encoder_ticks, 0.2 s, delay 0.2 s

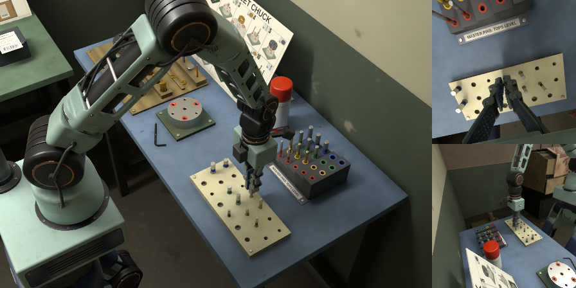R joints 26 38 20 119 -27 27 15, 445 -57 49, 1 1 -100, 0 -100 -1, 5. Torso joints 400. Base. Camera -52 -704 1080, 35 58 -74, 85 -52 -1
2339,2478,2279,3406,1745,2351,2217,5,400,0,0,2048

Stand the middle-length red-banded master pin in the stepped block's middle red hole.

2356,2450,2300,3406,1764,2380,2200,0,400,0,0,2048
